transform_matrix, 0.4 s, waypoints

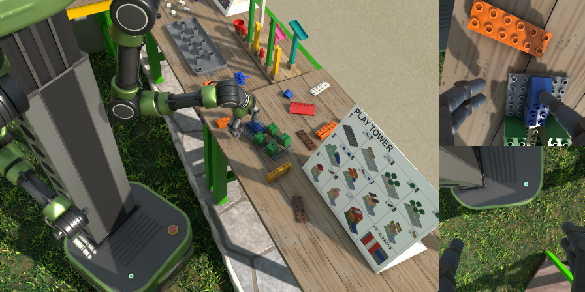R 71 -223 644, 0 0 -100, 100 0 0, 126, tips 0 -75 146, 12 74 147, -12 74 147. L 304 433 797, 2 4 -100, 22 97 5, 71, tips 0 45 144, 12 -43 146, -12 -42 147. Base. Camera 823 -418 1942, -37 50 -79, 80 60 0
right matrix: -0.001 1.000 0.001 0.071 1.000 0.001 0.004 -0.223 0.004 0.001 -1.000 0.644; gripper: 0.126; thumb: 0.000 -0.075 0.146; index: 0.012 0.074 0.147; middle: -0.012 0.074 0.147
left matrix: -0.975 0.221 0.024 0.304 0.222 0.974 0.043 0.433 -0.014 0.048 -0.999 0.797; gripper: 0.071; thumb: 0.000 0.045 0.144; index: 0.012 -0.043 0.146; middle: -0.012 -0.042 0.147
base: 0.000 0.000 0.000

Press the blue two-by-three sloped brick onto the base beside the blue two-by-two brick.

right matrix: -0.001 1.000 -0.001 0.072 1.000 0.001 0.001 -0.222 0.001 -0.001 -1.000 0.645
left matrix: -0.975 0.224 0.005 0.301 0.224 0.975 0.003 0.431 -0.004 0.004 -1.000 0.782; gripper: 0.069; thumb: 0.000 0.043 0.145; middle: -0.012 -0.043 0.147
base: 0.000 0.000 -0.001
